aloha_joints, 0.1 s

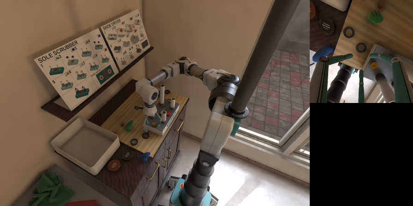R joints 75 39 -84 114 -103 91 -8, 397 -63 116, 1 2 -100, -12 -99 -2, 64, tips 0 -38 199, 33 19 200, -33 19 200. Torso joints 495. Base. Camera 44 551 1019, 33 -64 -69, -89 -46 0
[1.310, 0.674, -1.466, 1.993, -1.790, 1.582, -0.147, 0.36, 0.000, -0.038, 0.199, 0.033, 0.019, 0.200, -0.033, 0.019, 0.200, 0.495, 0.000, 0.000, 0.000]

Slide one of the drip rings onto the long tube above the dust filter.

[1.273, 0.615, -1.507, 1.875, -1.842, 1.538, -0.295, 0.37, 0.000, -0.038, 0.199, 0.033, 0.019, 0.200, -0.033, 0.019, 0.200, 0.495, 0.000, 0.000, 0.000]
